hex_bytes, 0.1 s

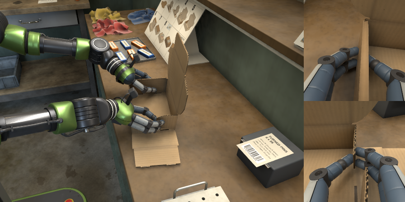R 15 518 586, 89 45 6, 11 -8 -99, 0, tips 0 -8 145, 12 9 147, -12 7 146. L 0 527 801, 82 55 12, 14 2 -99, 4, tips 0 22 144, 12 0 147, -12 0 145. Base. Camera 554, 0 60 80, 100 0 0

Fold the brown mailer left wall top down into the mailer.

800800800800800800FFB8008008008008008008008008007FC8017FD800800800FFF800800800800800800800800800800800800
